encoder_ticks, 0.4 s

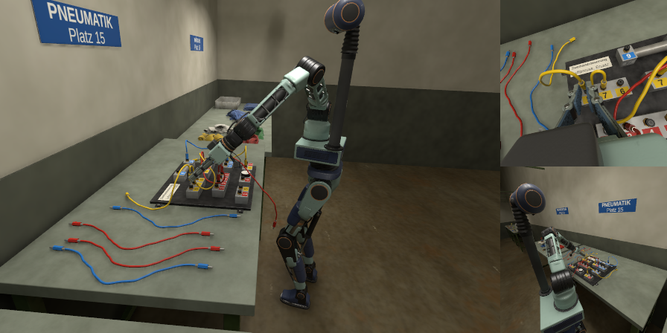R joints -91 52 -29 86 -35 23 88, 392 602 987, 66 24 -72, 33 -94 -1, 12. Torso joints 416. Base. Camera -186 1445 1445, 35 -86 -38, -92 -39 4
1013,2637,1713,3031,1647,2314,3046,12,416,0,0,2048

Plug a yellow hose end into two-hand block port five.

996,2650,1689,3046,1641,2284,3076,0,416,0,0,2048
